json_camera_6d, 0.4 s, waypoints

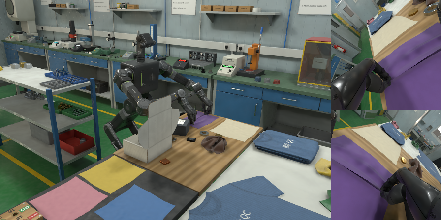R 196 88 2040, 0 93 36, 79 22 -57, 0, tips 15 35 124, 22 49 125, 4 49 125, -12 47 122, -27 88 110. L 326 28 2195, 0 93 36, -79 -22 57, 0, tips 15 -38 124, 22 -49 125, 6 -50 126, -12 -47 122, -28 -49 109. Base. Camera 1659, 1 -93 -36
{"right": {"position": [0.196, 0.088, 2.040], "rotation": [0.611, -0.282, 0.739, 0.791, 0.222, -0.570], "gripper": 0.000, "thumb": [0.015, 0.035, 0.124], "index": [0.022, 0.049, 0.125], "middle": [0.004, 0.049, 0.125], "ring": [-0.012, 0.047, 0.122], "little": [-0.027, 0.088, 0.110]}, "left": {"position": [0.326, 0.028, 2.195], "rotation": [-0.609, 0.284, -0.741, -0.793, -0.221, 0.567], "gripper": 0.000, "thumb": [0.015, -0.038, 0.124], "index": [0.022, -0.049, 0.125], "middle": [0.006, -0.050, 0.126], "ring": [-0.012, -0.047, 0.122], "little": [-0.028, -0.049, 0.109]}, "base": [0.000, 0.000, 0.000]}

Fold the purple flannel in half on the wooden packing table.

{"right": {"position": [0.196, 0.068, 2.030], "rotation": [0.611, -0.280, 0.741, 0.792, 0.206, -0.575], "gripper": 0.000, "thumb": [0.021, 0.076, 0.102], "index": [0.018, 0.025, 0.112], "middle": [0.005, 0.037, 0.119], "ring": [-0.012, 0.048, 0.122], "little": [-0.028, 0.088, 0.110]}, "left": {"position": [0.327, 0.007, 2.188], "rotation": [-0.608, 0.286, -0.740, -0.794, -0.220, 0.567], "gripper": 0.000, "thumb": [0.021, -0.080, 0.100], "index": [0.017, -0.025, 0.112], "middle": [0.005, -0.038, 0.119], "ring": [-0.012, -0.048, 0.122], "little": [-0.028, -0.049, 0.109]}, "base": [0.000, 0.000, 0.000]}
